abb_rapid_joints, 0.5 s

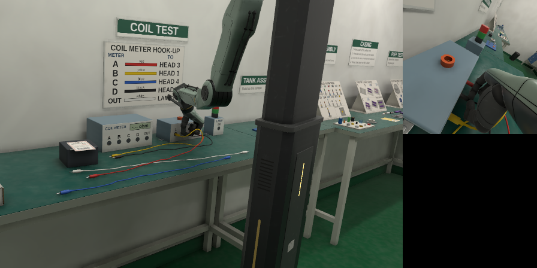R joints 28 16 71 -29 -72 82, 548 -338 30, 17 7 -98, -19 -98 -10, 0, tips 22 48 128, 26 66 130, 8 54 76, -13 52 67. Torso joints 821. Base. Camera -566 1074 510, 57 -78 -25, -79 -60 8
MoveAbsJ [28.0,16.4,71.3,-28.7,-72.4,81.6], vmax, fine, tool0;
g_MoveTo 0.0;
Set_thumb [21.7,47.6,128.0];
Set_index [26.1,66.0,130.2];
Set_middle [8.4,53.6,75.8];
Set_ring [-13.4,52.2,67.4];
Set_torso [821.0];
Set_base [0.0,0.0,0.0];

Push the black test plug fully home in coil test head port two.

MoveAbsJ [28.2,15.8,73.4,-28.5,-73.5,80.9], vmax, fine, tool0;
g_MoveTo 6.6;
Set_thumb [22.8,37.8,128.8];
Set_index [23.7,75.6,130.3];
Set_middle [8.4,52.1,84.7];
Set_ring [-13.3,48.2,79.3];
Set_base [-0.2,0.0,0.0];
